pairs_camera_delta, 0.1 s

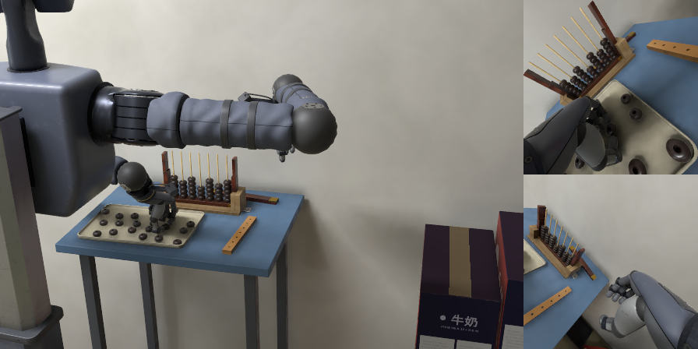R 51 -55 1733, 2 92 39, 1 -39 92, 33, tips 15 23 124, 21 71 126, 4 71 125, -12 72 122, -27 74 109. L -262 149 1849, 2 92 39, -41 36 -84, 15, tips 17 -26 107, 17 -68 108, 6 -43 74, -10 -40 66, -21 -39 60. Camera 1707, -2 -92 -39

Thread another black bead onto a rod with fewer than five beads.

R: grip=+1 thumb thumb_x=+0 thumb_y=+0 thumb_z=+0 index index_x=+0 index_y=+0 index_z=+0 middle middle_x=+0 middle_y=+0 middle_z=+0 ring ring_x=+0 ring_y=+0 ring_z=+0 little little_x=+0 little_y=+0 little_z=+0 | L: position x=+0 y=+4 z=+1 rotation rx=+0.1 ry=+0.0 rz=-0.1 grip=-1 thumb thumb_x=+0 thumb_y=+0 thumb_z=+0 middle middle_x=+0 middle_y=+0 middle_z=+0 ring ring_x=+0 ring_y=+0 ring_z=+0 little little_x=-1 little_y=+0 little_z=+0
